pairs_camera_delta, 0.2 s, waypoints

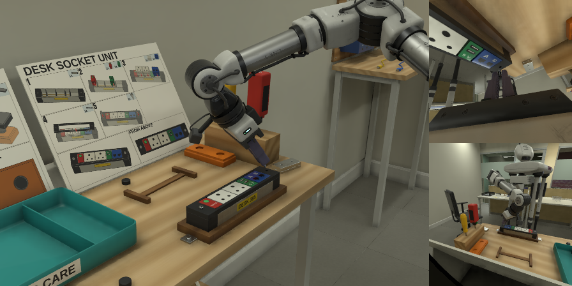R 101 31 1048, 54 69 49, -36 -34 87, 8. Base. Camera 1281, 1 -94 -35

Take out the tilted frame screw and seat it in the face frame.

position x=+2 y=+3 z=+3 rotation rx=-0.1 ry=+0.0 rz=+0.0 grip=-2
